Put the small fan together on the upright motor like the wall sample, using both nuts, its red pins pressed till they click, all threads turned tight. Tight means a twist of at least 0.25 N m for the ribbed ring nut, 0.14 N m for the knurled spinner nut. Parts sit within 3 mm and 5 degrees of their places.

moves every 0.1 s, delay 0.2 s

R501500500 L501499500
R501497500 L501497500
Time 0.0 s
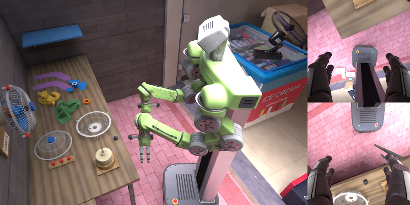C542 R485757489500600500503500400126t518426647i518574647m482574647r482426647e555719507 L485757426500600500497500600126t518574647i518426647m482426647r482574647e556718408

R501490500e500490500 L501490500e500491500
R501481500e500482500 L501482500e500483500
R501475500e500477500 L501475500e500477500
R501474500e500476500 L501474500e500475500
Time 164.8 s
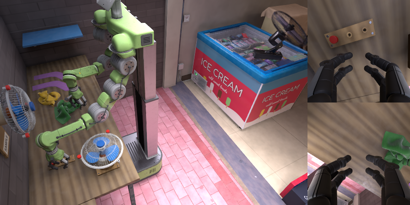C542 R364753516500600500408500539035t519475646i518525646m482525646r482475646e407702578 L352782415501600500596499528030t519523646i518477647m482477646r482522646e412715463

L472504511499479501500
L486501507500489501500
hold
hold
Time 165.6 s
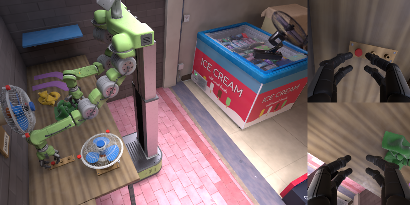C542 R363753516500600500408500539035t519475646i518525646m482525646r482475646e407702578 L340787420500600499581500558030t519523646i518477647m482477646r482522646e403708462

L501512500
hold
L502501501
L501499501
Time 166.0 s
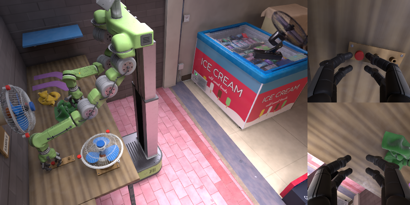C542 R363753515500600500408500539035t519475646i518525646m482525646r482475646e407702578 L340791419499600500581501558030t519523646i518477647m482477646r482522646e402707461

Lt500498500i500503500m500502500r500498500
Lt500492500i500508500m500507500r500492500
Lt500494500i500505500m500505500r500495500
Lt500488496i500518493m500518494r500482494
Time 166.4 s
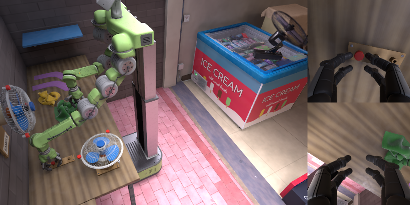C542 R363753516500600500408500539035t519475646i518525646m482525646r482475646e407702578 L340791419499600499581501558024t519520646i518480647m482479646r482520646e402707461

Lt500472485i500540476m500539477r500461477
Lt500459471i500554453m500551456r500450455
Lt500457467i500555448m500543458r500457457
Lt500457467i500556448m500543459r500457458
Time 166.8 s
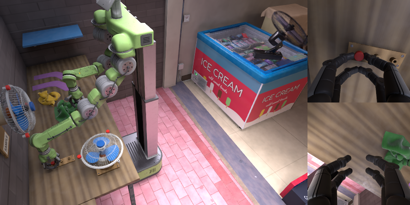C542 R363753516500600500408500539035t519475646i518525646m482525646r482475646e407702578 L340791419499600499581501558015t519515645i518484645m482495640r482504640e402707461

Lm500543460r500457459
Lt499459469i500556447
hold
L501497501
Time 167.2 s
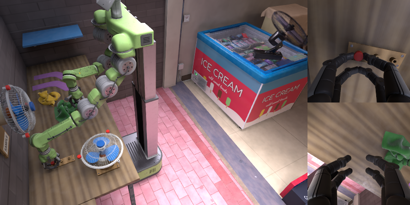C542 R363753516500600500408500539035t519475646i518525646m482525646r482475646e407702578 L340791419499600499581501558014t519514644i518484645m482495640r482504640e402707461

L503487499
L507478495500499500500
L522479482500497500500
L539487469500496500500
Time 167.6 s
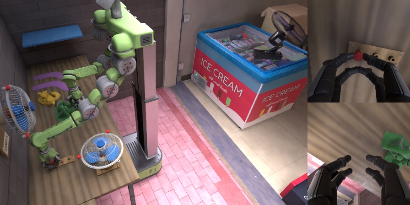C542 R363753516500600500408500539035t519475646i518525646m482525646r482475646e407702578 L341787418499600499581501559014t518514644i518484645m482495640r482504640e404709462

L548490462500496500500
L550488461500496500500
L550484462500496499500
L549482464500496499500
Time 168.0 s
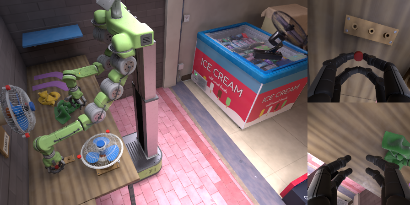C542 R363753515500600500408500539035t519475646i518525646m482525646r482475646e407702578 L359781404498600499577502563014t518514644i518484645m482495640r482504640e415714458

L549478467500496499500
L550475470500496499500
L551472475500496499500
L553471479500496499500
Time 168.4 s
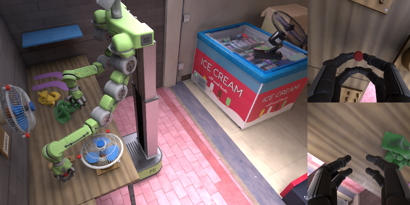C542 R363753515500600500408500539035t519475646i518525646m482525646r482475646e407702578 L382771388499600499573501568014t518514644i518484645m482495640r482504640e425716453

L555471485500495499500
L556471490500495499500
L557473496500495499500
L559475501500495499500
